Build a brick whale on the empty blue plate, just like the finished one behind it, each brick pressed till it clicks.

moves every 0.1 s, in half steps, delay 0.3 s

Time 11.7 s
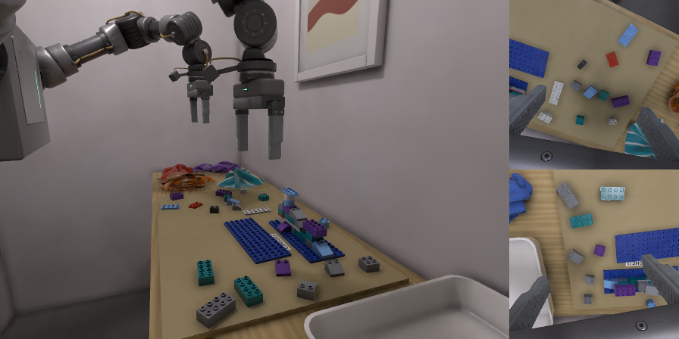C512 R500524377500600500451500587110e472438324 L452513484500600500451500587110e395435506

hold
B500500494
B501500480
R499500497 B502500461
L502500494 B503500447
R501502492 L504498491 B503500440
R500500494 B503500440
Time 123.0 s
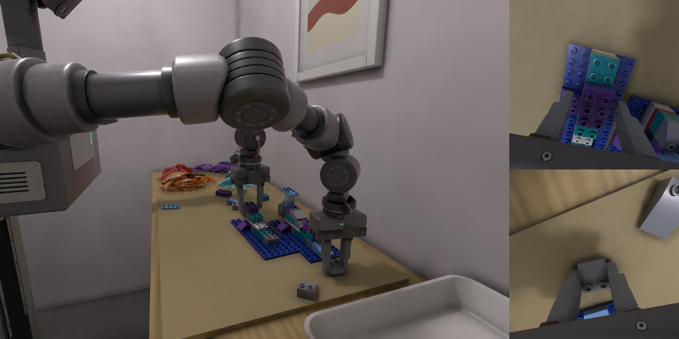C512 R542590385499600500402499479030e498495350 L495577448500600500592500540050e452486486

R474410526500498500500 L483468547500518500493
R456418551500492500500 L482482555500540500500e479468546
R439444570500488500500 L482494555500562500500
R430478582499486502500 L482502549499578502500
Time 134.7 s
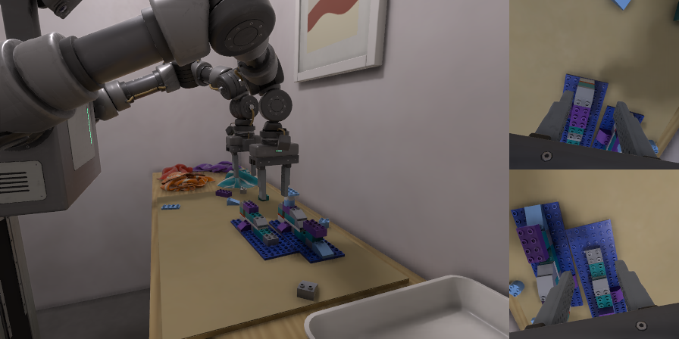C512 R510556412500600500409500459049e491468355 L490556467500600500591500540050e442468501

B500500566
R499500502 B500500565
L499498497 B500500559
B500500549
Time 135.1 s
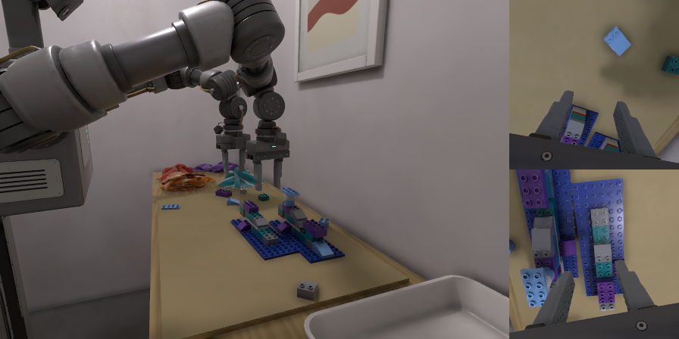C512 R506556434500600500416500446049e496468372 L478556486500600500584500554050e428468510

B500500536
R501500496 B500500519
L501500496
R502500494 L504500495
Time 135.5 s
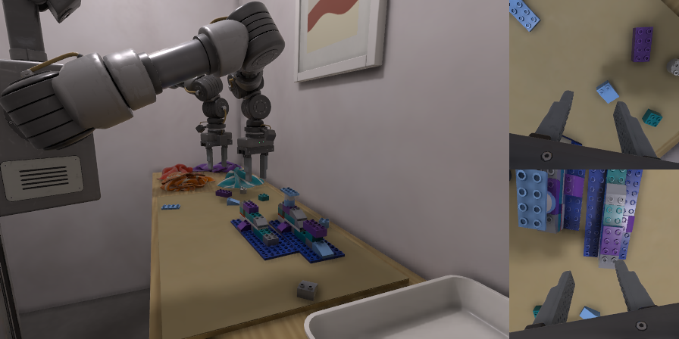C512 R499556458500600500426500432049e499468397 L462556504500600500574500567050e407468520

hold
hold
hold
R510490497502510501500
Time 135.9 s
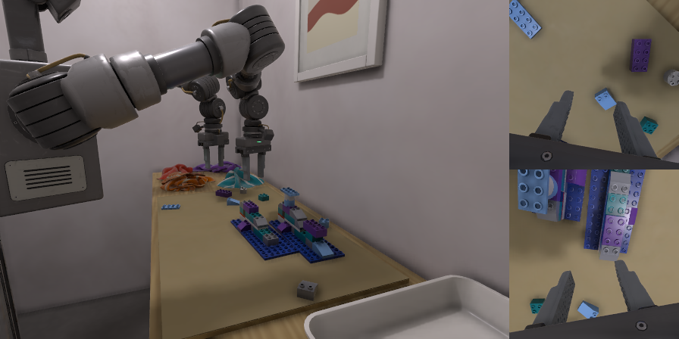C512 R498556460500600500428500431049e499468401 L460556505500600500573500569050e403468521

R529482492503524503500
R562486484507542505500
R591498478509556506500
R607508474509566504500
